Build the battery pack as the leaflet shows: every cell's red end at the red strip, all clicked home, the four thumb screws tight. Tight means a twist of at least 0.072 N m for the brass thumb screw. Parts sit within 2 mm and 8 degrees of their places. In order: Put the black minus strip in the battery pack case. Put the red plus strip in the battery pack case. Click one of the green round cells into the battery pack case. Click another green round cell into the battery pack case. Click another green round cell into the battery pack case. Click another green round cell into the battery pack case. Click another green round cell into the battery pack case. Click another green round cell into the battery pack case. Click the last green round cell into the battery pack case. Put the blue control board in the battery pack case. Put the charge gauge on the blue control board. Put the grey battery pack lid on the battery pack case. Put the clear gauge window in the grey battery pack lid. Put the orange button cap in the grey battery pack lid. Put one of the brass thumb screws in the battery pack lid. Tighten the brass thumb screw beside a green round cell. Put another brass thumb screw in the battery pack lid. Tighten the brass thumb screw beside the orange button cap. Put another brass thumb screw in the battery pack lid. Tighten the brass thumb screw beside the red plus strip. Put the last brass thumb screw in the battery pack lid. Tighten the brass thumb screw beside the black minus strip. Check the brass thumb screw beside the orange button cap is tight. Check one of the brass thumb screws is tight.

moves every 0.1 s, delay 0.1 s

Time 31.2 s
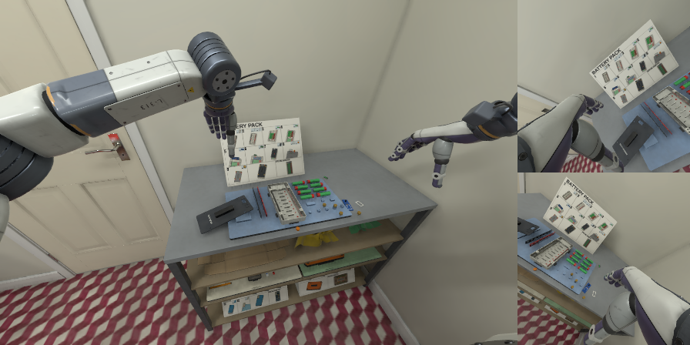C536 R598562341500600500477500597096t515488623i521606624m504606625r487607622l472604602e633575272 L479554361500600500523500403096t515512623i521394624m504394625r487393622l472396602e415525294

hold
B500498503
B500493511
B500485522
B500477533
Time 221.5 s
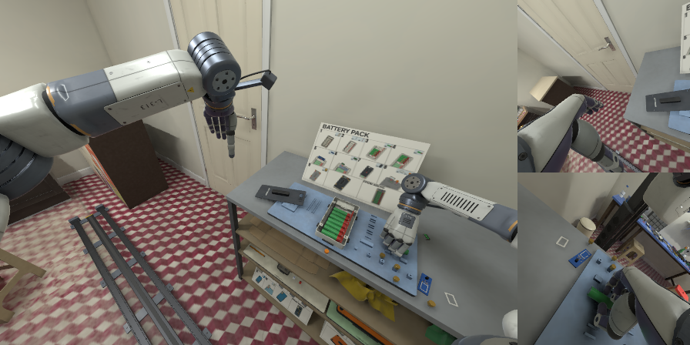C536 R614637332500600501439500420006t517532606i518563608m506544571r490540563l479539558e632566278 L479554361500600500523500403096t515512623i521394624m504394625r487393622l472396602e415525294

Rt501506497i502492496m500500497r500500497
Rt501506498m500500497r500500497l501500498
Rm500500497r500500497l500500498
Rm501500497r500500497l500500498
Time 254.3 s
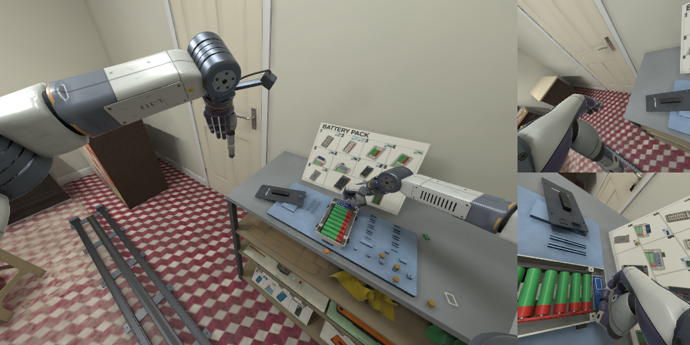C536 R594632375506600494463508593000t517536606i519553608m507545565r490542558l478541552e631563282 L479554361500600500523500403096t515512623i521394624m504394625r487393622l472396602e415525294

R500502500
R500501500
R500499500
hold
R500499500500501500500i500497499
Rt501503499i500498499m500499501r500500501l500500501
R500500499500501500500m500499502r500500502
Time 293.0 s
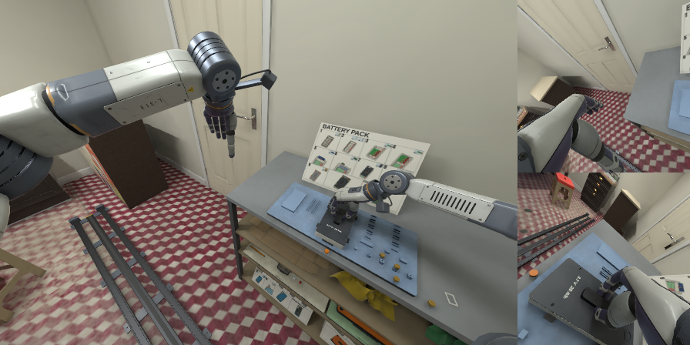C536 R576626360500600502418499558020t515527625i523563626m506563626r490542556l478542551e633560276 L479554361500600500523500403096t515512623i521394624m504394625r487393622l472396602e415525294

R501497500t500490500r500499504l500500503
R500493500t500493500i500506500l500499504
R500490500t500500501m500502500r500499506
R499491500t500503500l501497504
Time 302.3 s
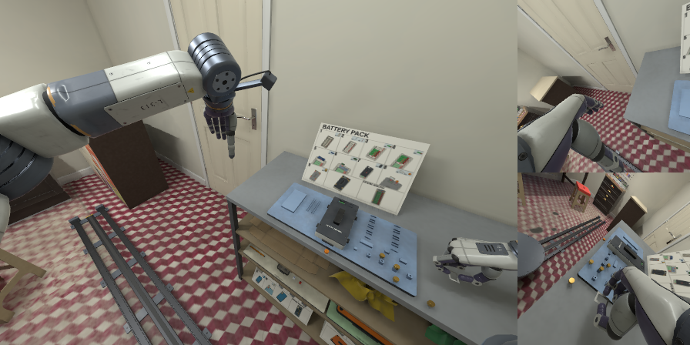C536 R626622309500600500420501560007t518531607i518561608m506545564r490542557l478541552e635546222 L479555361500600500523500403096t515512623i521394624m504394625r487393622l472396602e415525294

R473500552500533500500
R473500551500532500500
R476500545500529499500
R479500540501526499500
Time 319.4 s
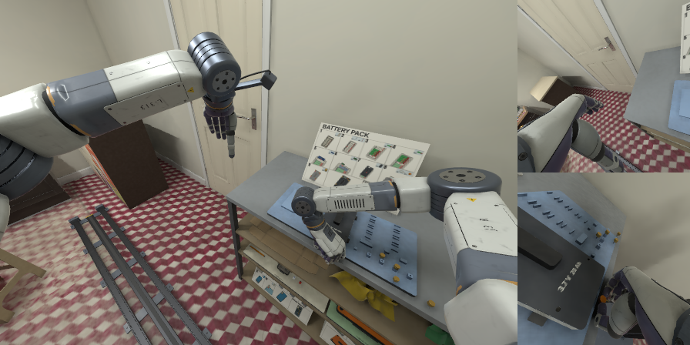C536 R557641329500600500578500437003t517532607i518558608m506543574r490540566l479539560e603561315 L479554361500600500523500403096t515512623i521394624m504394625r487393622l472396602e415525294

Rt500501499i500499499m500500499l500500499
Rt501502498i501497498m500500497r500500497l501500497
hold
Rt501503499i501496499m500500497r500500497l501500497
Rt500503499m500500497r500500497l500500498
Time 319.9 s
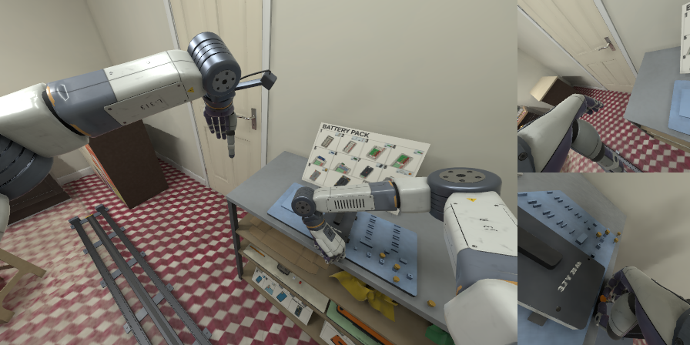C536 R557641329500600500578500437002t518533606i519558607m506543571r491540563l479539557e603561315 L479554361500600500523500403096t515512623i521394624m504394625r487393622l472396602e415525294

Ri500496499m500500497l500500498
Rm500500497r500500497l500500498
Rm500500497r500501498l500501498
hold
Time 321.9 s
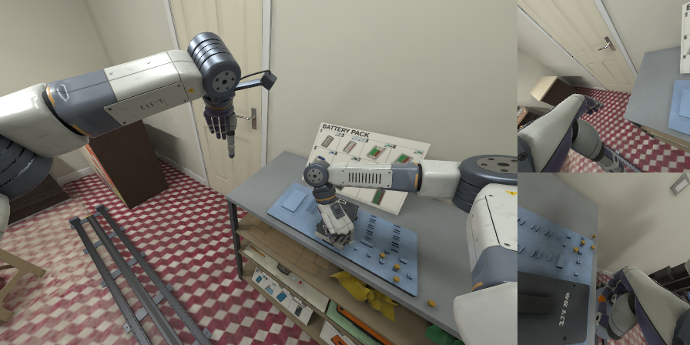C536 R561622333500600500539500408002t518533606i519558608m507544567r490542560l478541554e609552310 L479554361500600500523500403096t515512623i521394624m504394625r487393622l472396602e415525294

R512501514500542500500i500496498m500500501e514502487
R512500514500542500500t500502499
R512500514500542500500m500501499r500500499
R512499515501543500500t500503499m500501498l501500499
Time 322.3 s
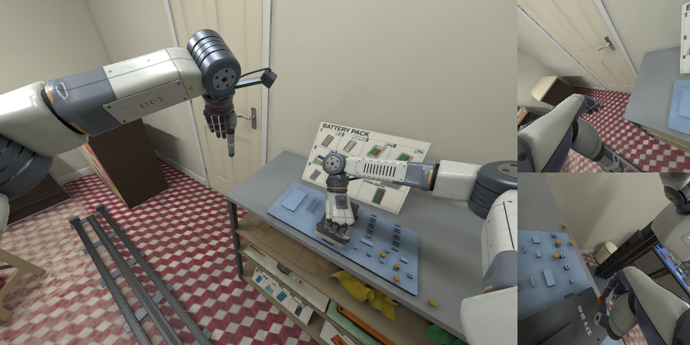C536 R565622339500600500482500402002t518533606i518557608m507544567r490542560l478541554e615552305 L479553361500600500523500403096t515512623i521394624m504394625r487393622l472396602e416525293

R512500514501542500500t500502499
R513500514500542500500t500503498i501495497m500500499r500500499
R512500514500541501500m500500499r500501499l500500499
R512501514501542500500t500501499i501497498
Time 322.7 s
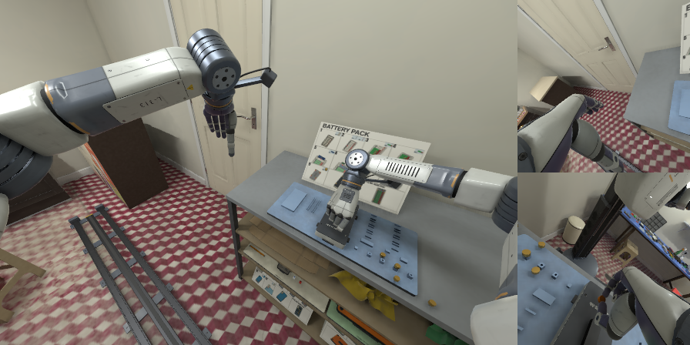C536 R570622345500600500431500427002t518533606i518557608m507544566r490542559l479541553e621555297 L479553361500600500523500403096t515512623i521394624m504394625r487393622l472396602e416525294

R512500514501542500500t500502499e517500475
R512500514501542500500t500501499m500500501r500499501l500500501
R512500514501542500500t500502499
R512501513500542500500i501496498
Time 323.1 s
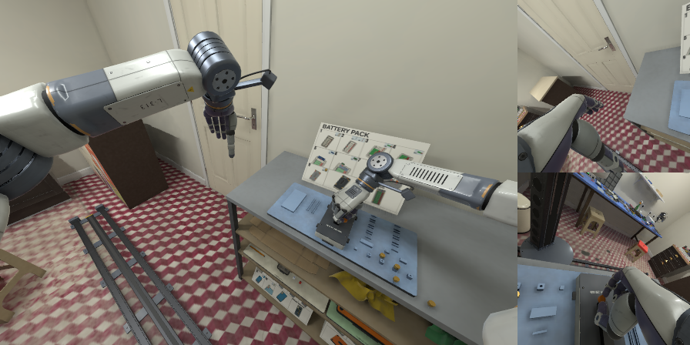C536 R574623350501600500403501476002t518533606i519558608m507544566r490542559l478541553e628556288 L479554361500600500523500403096t515512623i521394624m504394625r487393622l472396602e415525294

R512500514500542500500r500501499l501500499
R512500514501542500500i500495498m500500499
R512500514501542500500
R512500513501543500500
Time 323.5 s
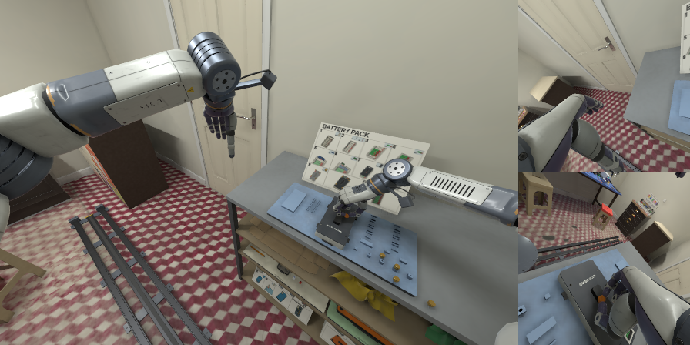C536 R579623356501600500405501532002t518533607i518557608m507544565r490542558l479541553e633557278 L479554361500600500523500403096t515512623i521394624m504394625r487393622l472396602e415525294

R512499514501542500500
R512499514501542500500
R512500514500542500500
R511500514500542500500
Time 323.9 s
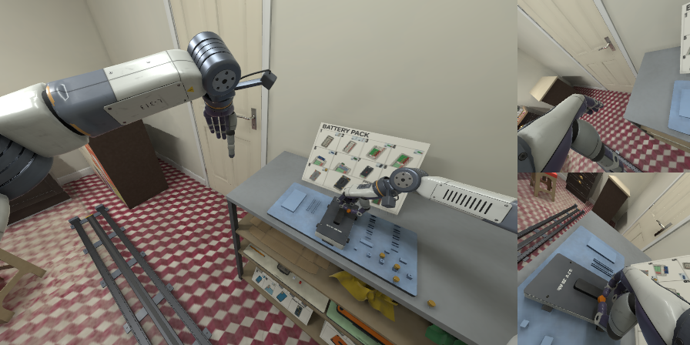C536 R585623362500600499443501582002t518533607i518557608m507544565r490542558l479541553e635558272 L479554361500600500523500403096t515512623i521394624m504394625r487393622l472396602e415525294

R511500514500542500500
R511500515501543499500
R512500515500543499500
R512500515500543499500
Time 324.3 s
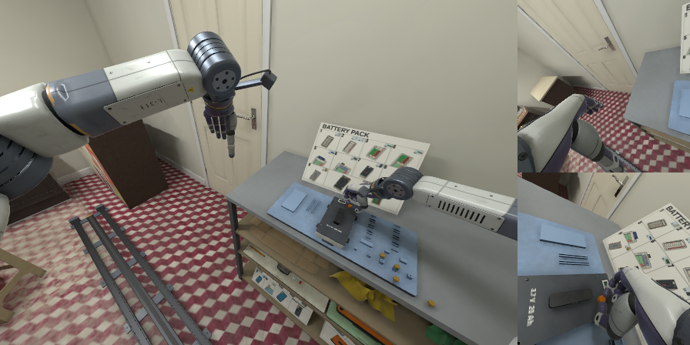C536 R589623367500600500490500599002t518533607i518557608m507544565r490542558l479541553e634558274 L479554361500600500523500403096t515512623i521394624m504394625r487393622l472396602e415525294

R512500514500542499500e491495524 Le500500500
R511501514500540499500e489493528
R510500512500535499500
R508503509500528499500
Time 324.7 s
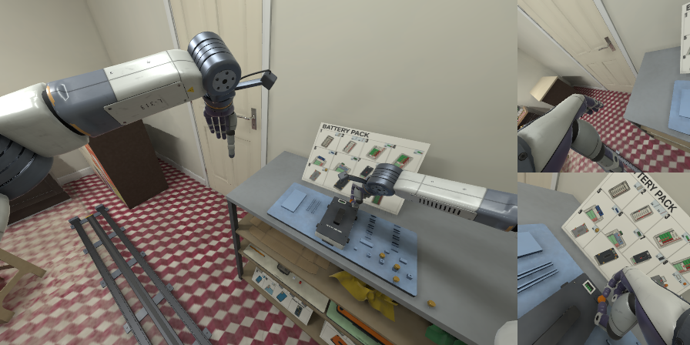C536 R593623372499600500541500591002t518533607i518557608m507544565r490542558l479541553e630556283 L479554361500600500523500403096t515512623i521394624m504394625r487393622l472396602e415525294

R506508506500520499500
R504513504500513499500i501496498
R502514502t500501499i501497498
R500513501499502500500m500500501r500499501l500500501
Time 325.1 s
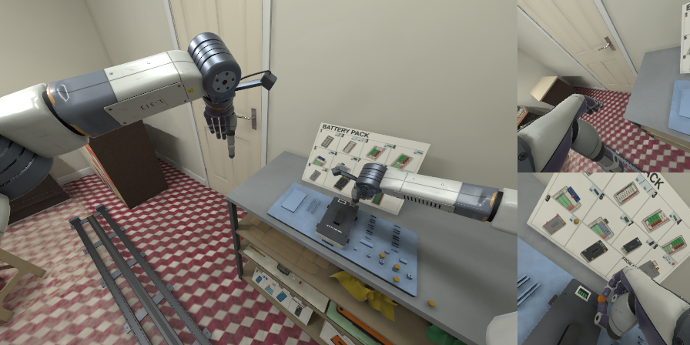C536 R595627374500600500559500581002t518533607i519557608m507544565r490542558l479541553e627556288 L479555361500600500523500403096t515512623i521394624m504394625r487393622l472396602e415525294

R500508500m500500502l500500502
R500504499500500500500r500499502
hold
R500501500
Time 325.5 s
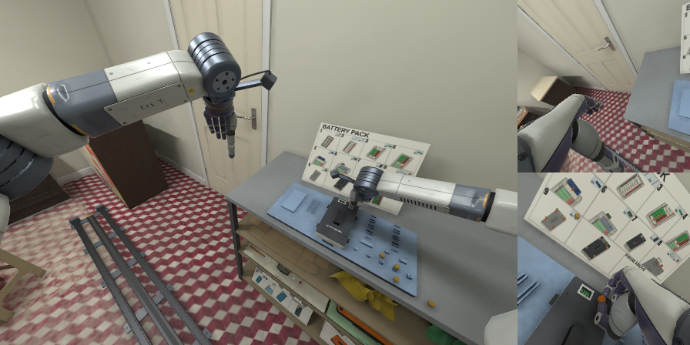C536 R595629374500600500559500581002t518533606i519557608m507544567r490541560l479541554e627557289 L479555361500600500523500403096t515512623i521394624m504394625r487393622l472396602e415525294

hold
hold
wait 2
R501501499
R502503499500501500500
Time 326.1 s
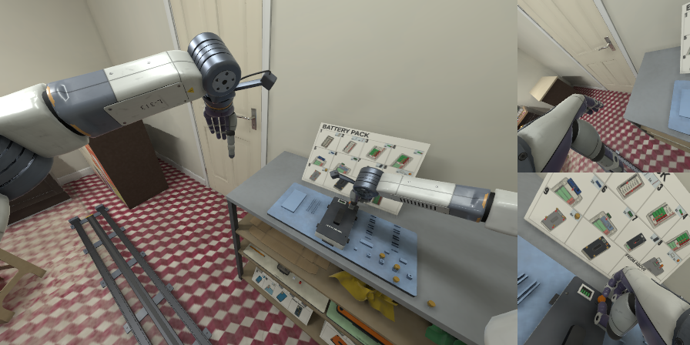C536 R595629374500600500559500581002t518533606i519557608m507544567r490541560l479541555e627557289 L479554361500600500523500403096t515512623i521394624m504394625r487393622l472396602e415525294

R502505499
R501504500
hold
R500501500
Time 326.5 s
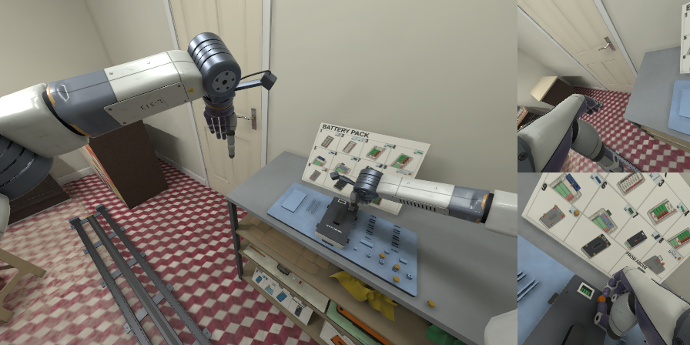C536 R595631374500600500560500580002t518533606i519557608m507544567r490541560l479541555e627557289 L479555361500600500523500403096t515512623i521394624m504394625r487393622l472396602e415525294

hold
hold
R500500501
hold
R500501500
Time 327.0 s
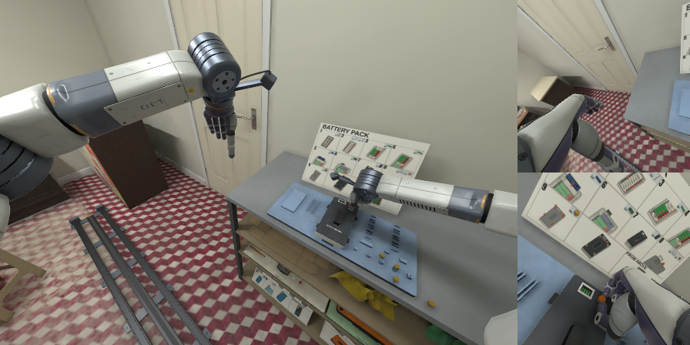C536 R595631374500600500560500580002t518533606i519557608m507544567r490541560l479541555e627557289 L479554361500600500523500403096t515512623i521394624m504394625r487393622l472396602e415525294

hold
hold
hold
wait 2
R500501500
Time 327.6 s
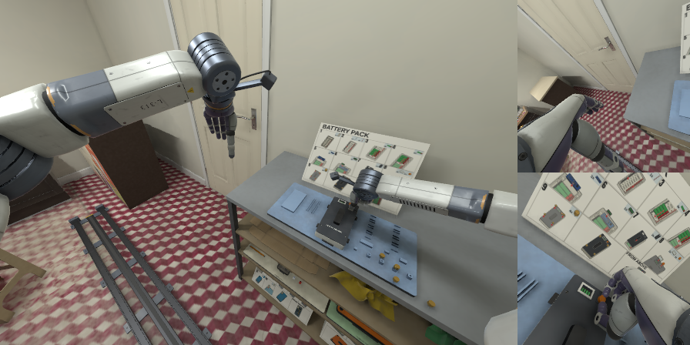C536 R595631374500600500560500580002t518533606i519557607m507544567r490541560l479541555e627557289 L479554361500600500523500403096t515512623i521394624m504394625r487393622l472396602e415525294

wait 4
Ri500498499
R500500500t500500501i500499500
Rt500498500i500502500
Rt500495500i500504500
Rt500495501i500504500
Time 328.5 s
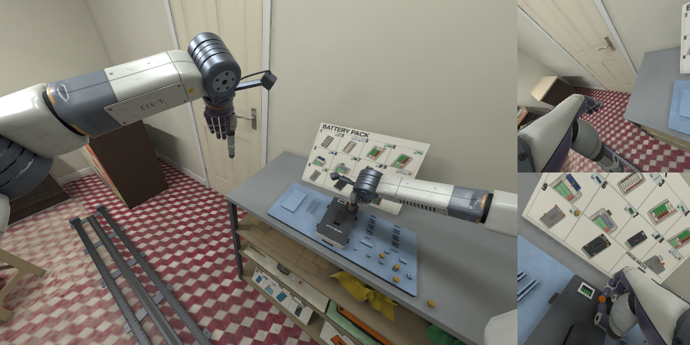C536 R595631374500600500560500580004t518532607i519559608m507544567r490541560l479541555e627557289 L479554361500600500523500403096t515512623i521394624m504394625r487393622l472396602e415525294

Rt500497500
Rt500500499i499503500m500499503r500500502l500500502
Rt500501499m500499505l500498503
Ri499502500m500500505
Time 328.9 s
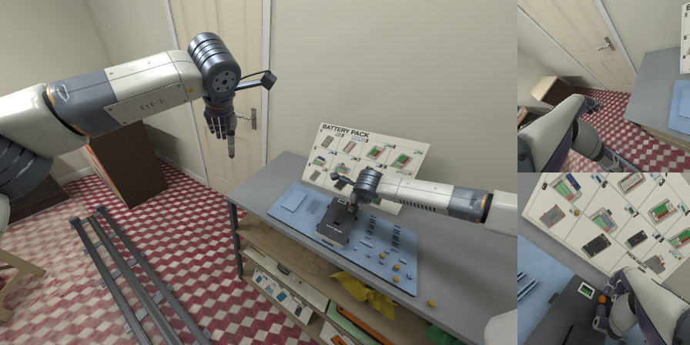C536 R595631374500600500560500580009t518529606i518564608m507543570r490541562l479540556e627557289 L479554361500600500523500403096t515512623i521394624m504394625r487393622l472396602e415525294

R500499500m500500504r500500502l500499503
R500498500
R500496500r499500502
R499494499501500499500r500500502
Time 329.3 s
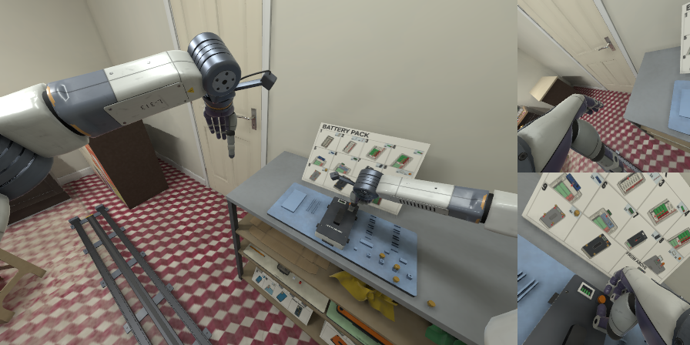C536 R595631374500600500560500580010t518529606i518565608m507543574r490541564l478539559e627557289 L479554361500600500523500403096t515512623i521394624m504394625r487393622l472396602e415525294

R497494497503500498500
R494496494505500496500r500499501
R493500493505500496500r500499501
R494502493505500496500
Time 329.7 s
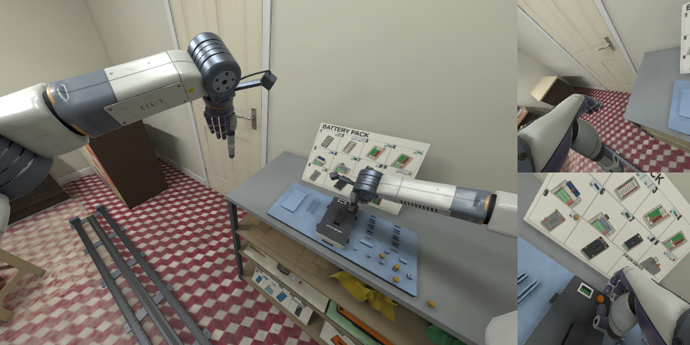C536 R594629372504600504560494580010t518529606i518565608m507543574r490541566l478539559e628557288 L479554361500600500523500403096t515512623i521394624m504394625r487393622l472396602e415525294

R496503496
R498505498
R499505500
R500505500
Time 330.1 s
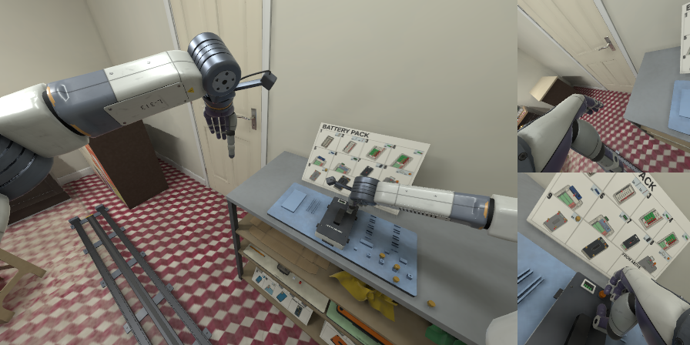C536 R592630371506599508559490580009t518529606i518564607m507543574r490540566l478539559e628558288 L479554361500600500523500403096t515512623i521394624m504394625r487393622l472396602e415525294

R500506500500500500500
R500508500
R500508500i500500502
R500508500
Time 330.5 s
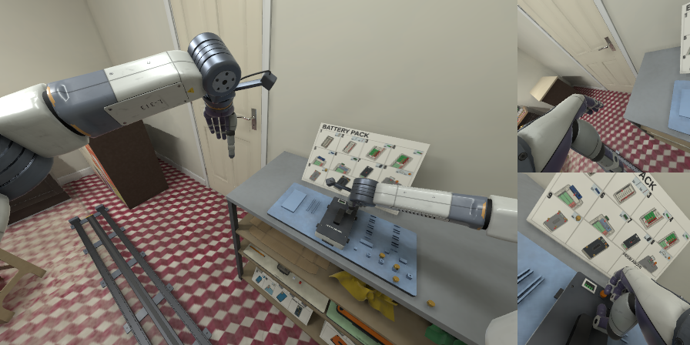C536 R593631372507599509560489580009t518529606i518564606m507543574r490540566l478539559e627558289 L479554361500600500523500403096t515512623i521394624m504394625r487393622l472396602e415525294

Ri500501503
hold
Ri499502504
hold
Ri499503505
Ri499503505
Ri499504505
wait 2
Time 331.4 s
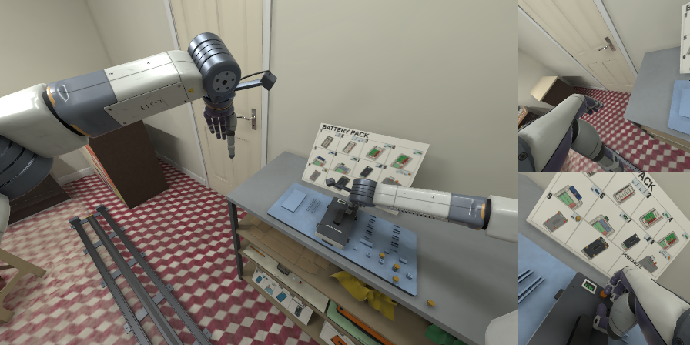C536 R593630372507599510560488579009t518529606i518564607m507543574r490540566l478539559e628558289 L479554362500600500523500403096t515512623i521394624m504394625r487393622l472396602e416525294

R501507500
R501505500i499505505
R501503500
R501501500
R501499499
R500495497498500501500
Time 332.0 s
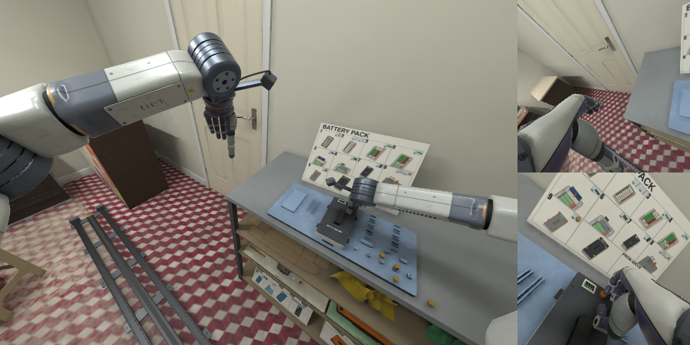C536 R593630372507599509559489580009t518529606i518564609m507543574r490540566l478539559e628558288 L479554361500600500523500403096t515512623i521394624m504394625r487393622l472396602e416525294

R499491495497500502500i499504502
R497490491495500503500i499501500
R495492488494500504500i501497497
R496495488495500504500
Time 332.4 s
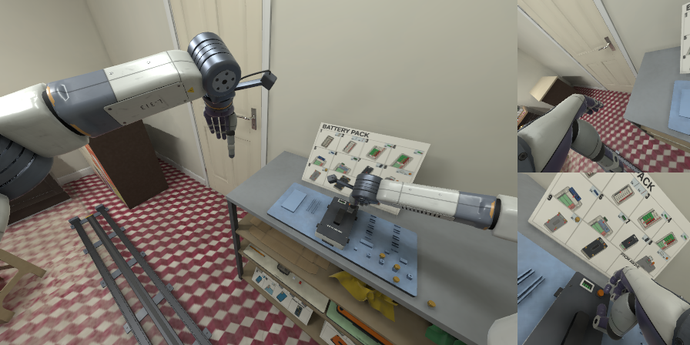C536 R592627368504600504560494580011t518529606i517568611m507543574r490540566l478539559e629557286 L479554361500600500523500403096t515512623i521394624m504394625r487393622l472396602e415525294

R497497492497500503500i501497497
R499499496498500501500
hold
hold
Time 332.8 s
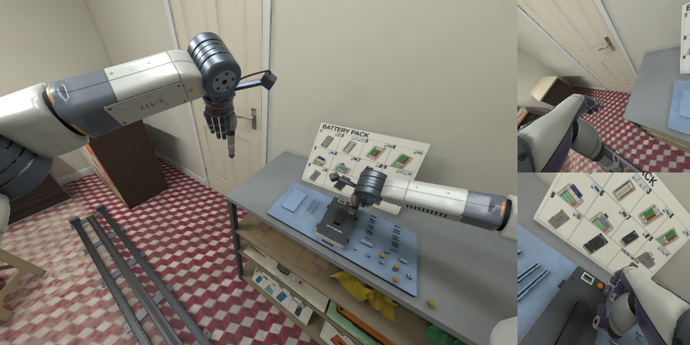C536 R590625365501600500560500580010t518529606i518565608m507543574r490540566l478539559e629557284 L479554361500600500523500403096t515512623i521394624m504394625r487393622l472396602e415525294

hold
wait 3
R500499500t500498500i500502500
R500497499500498501500
R500495497500495501500
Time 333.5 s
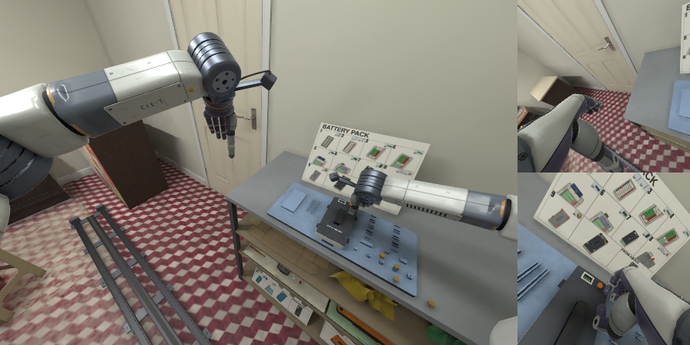C536 R591625365500600500558500581012t518528606i518566608m507543574r490540566l478539559e630557284 L479555361500600500523500403096t515512623i521394624m504394625r487393622l472396602e415525294

R501495495500492500500
R501495492500488500500
R502496490500484500500
R503498487500479500500
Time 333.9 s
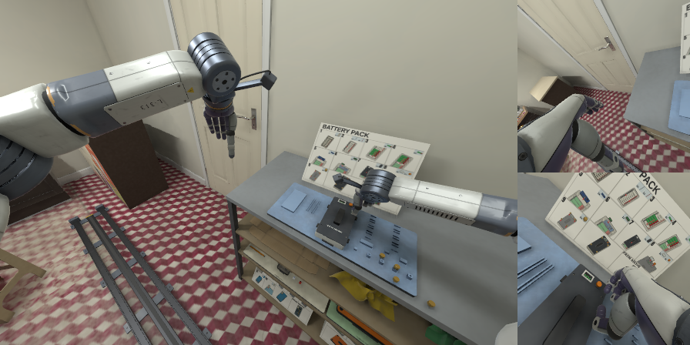C536 R591623362500600500543500590012t518527606i518567608m507543574r490540566l478539559e632557278 L479555361500600500523500403096t515512623i521394624m504394625r487393622l472396602e415525294

R503499484500475500500
R504500481500470500500
R504500479500467501500e509505459
R504500478500464501500e507507460
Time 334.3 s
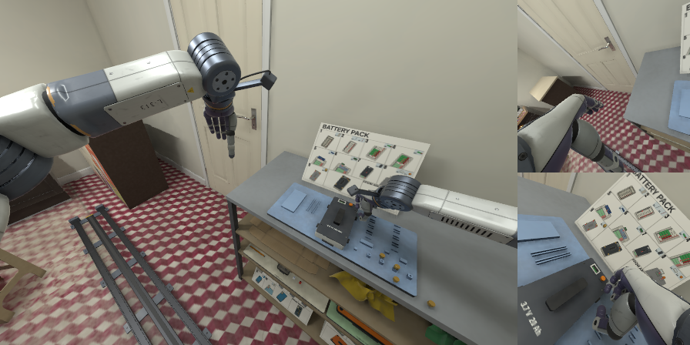C536 R592623356501600500510500600012t518527606i518567608m507543574r490540566l478539559e637558264 L479554361500600500523500403096t515512623i521394624m504394625r487393622l472396602e415525294

R504499478500463501500
R504499478500463500500
R504500477500464500500
R504501478500463500500
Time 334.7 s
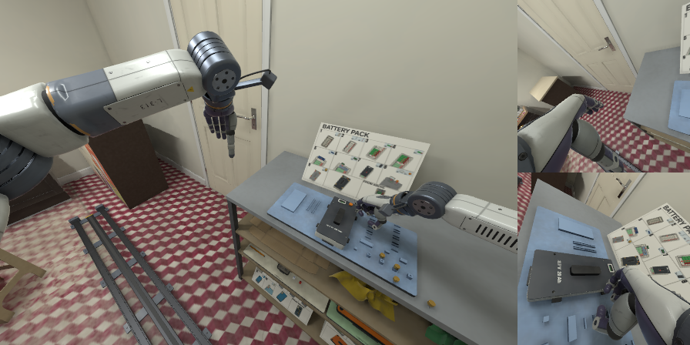C536 R594622347501600500462500592012t518527606i518567608m507543574r490540566l478539559e638560252 L479554361500600500523500403096t515512623i521394624m504394625r487393622l472396602e415525294

R505500478500463501500e500505487
R505500478500463501500e500506492
R504500477500463500500e500505496
R504501478500463500500e500502501
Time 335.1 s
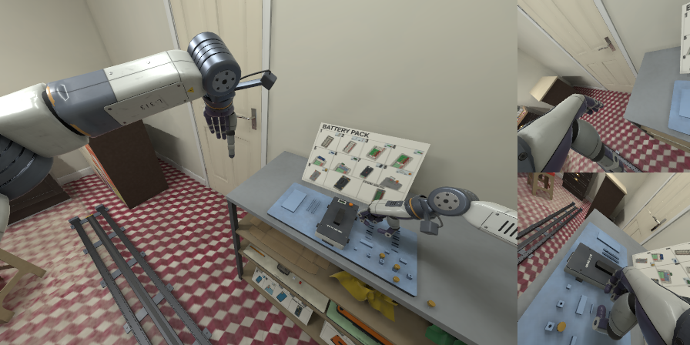C536 R595622338500600501423500563012t518527606i518567608m507543574r490540566l478539559e639561248 L479554361500600500523500403096t515512623i521394624m504394625r487393622l472396602e415525294

R504500478499463500500e500502505
R504500478499463500500e499501510
R504501478499464500500e499501512
R504503480499467500500
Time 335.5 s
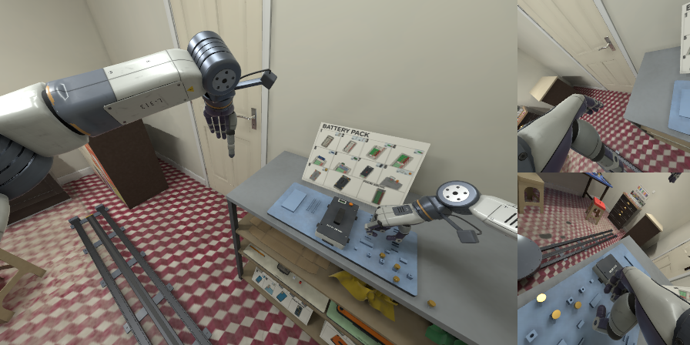C536 R597623329500600501401500514012t518527606i518567608m507543574r490540566l478539559e638562250 L479555361500600500523500403096t515512623i521394624m504394625r487393622l472396602e415525294

R503507483499471500500
R502513487500478499500
R501518491500485499500
R502518495499492499500
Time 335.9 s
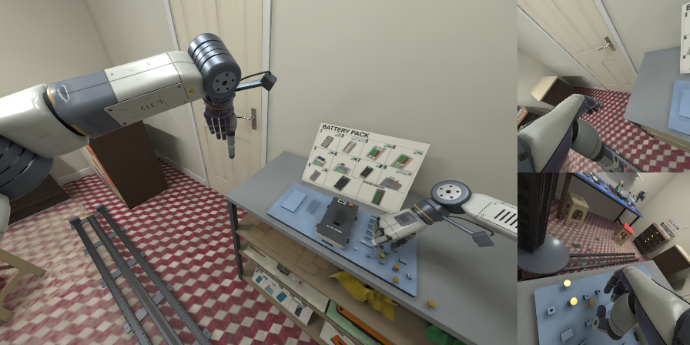C536 R598628324500600501401500487012t518527606i518567608m507543574r490540566l478539559e638561254 L479555361500600500523500403096t515512623i521394624m504394625r487393622l472396602e415525294

R501513498
R500508500
R500504500500500500500
hold
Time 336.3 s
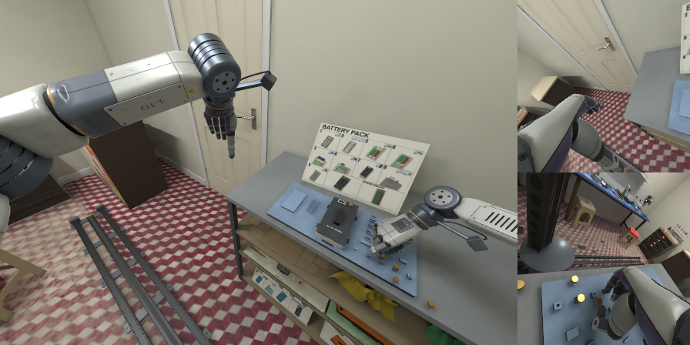C536 R598631324500600500401500485012t518527606i518567608m507543574r490540566l478539559e638561256 L479555361500600500523500403096t515512623i521394624m504394625r487393622l472396602e415525294

hold
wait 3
R500500500500501500500
R500500500500502500500
R500499500500505500500
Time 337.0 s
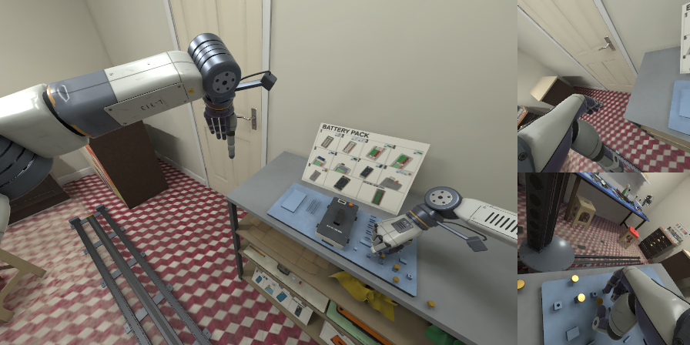C536 R598631324500600500401500486012t518527606i518567608m507543574r490540566l478539559e638561255 L479555361500600500523500403096t515512623i521394624m504394625r487393622l472396602e415525294

R500499500500507500500
R500499500500511500500
R500500500500515500500
R500500500500521500500
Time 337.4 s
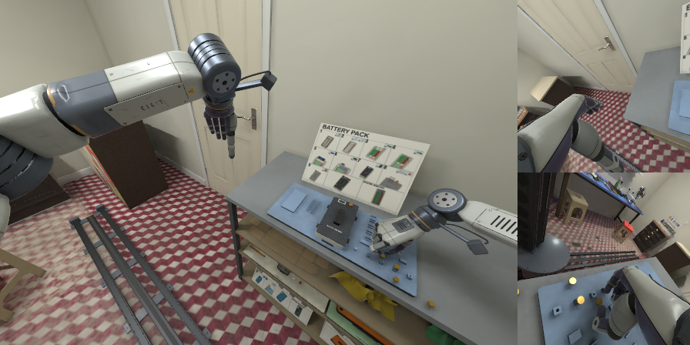C536 R598631324500600500400500500012t518527606i518567608m507543574r490540566l478539559e638561252 L479555361500600500523500403096t515512623i521394624m504394625r487393622l472396602e415525294

R500500499501525500500
R500500499501529500500e500504470
R500500499500532500500
R500500500500534500500
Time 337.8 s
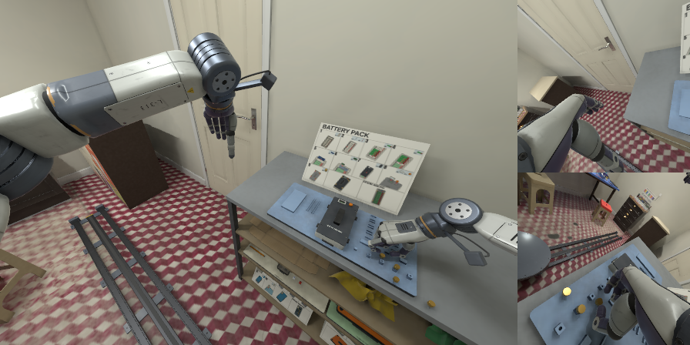C536 R598630324501600500407501537012t518527606i518567608m507543574r490540566l478539559e638562241 L479554361500600500523500403096t515512623i521394624m504394625r487393622l472396602e415525294

R500499500500535500500e497499473
R500500500501536500500
R500499500501536500500
R500500499501536500500
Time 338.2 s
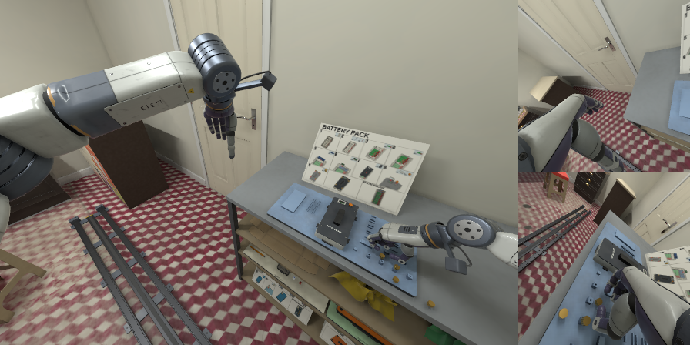C536 R598631324501600500435501576012t518527606i518567608m507543574r490540566l478539559e638561232 L479555361500600500523500403096t515512623i521394624m504394625r487393622l472396602e415526294

R500500499500536500500e497494488
R499500499500535501500
R500500500500535500500e498512492
R500500500500536500500
